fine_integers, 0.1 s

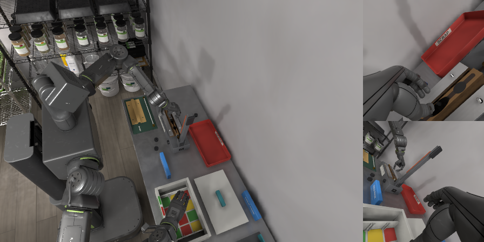R 365 -340 1042, 31 33 -89, 61 65 45, 81, tips 13 -11 103, 18 89 104, 3 89 105, -11 90 102, -24 88 86. L 533 153 952, 0 0 -100, -100 6 0, 17, tips 13 -25 104, 20 -54 105, 5 -54 105, -9 -33 56, -18 -33 50. Base. Camera 232 -575 1978, 26 54 -80, 93 -35 7
36490,-33967,104182,10615,27019,6422,8060,1299,-1065,10316,1820,8935,10408,312,8922,10540,-1084,9025,10213,-2356,8764,8588,53271,15326,95236,-21512,22853,-16,1703,1262,-2450,10410,1999,-5417,10528,518,-5410,10499,-860,-3349,5575,-1769,-3260,5011,0,0,0

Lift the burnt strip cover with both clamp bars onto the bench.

36497,-33972,104179,10616,27016,6422,8060,1310,-1030,10357,1815,8942,10405,317,8942,10537,-1079,9045,10207,-2347,8784,8598,51995,15019,95247,-22088,22306,27,1758,1270,-2410,10418,2005,-5437,10533,517,-5430,10507,-822,-3354,5559,-1759,-3259,5042,2,4,0
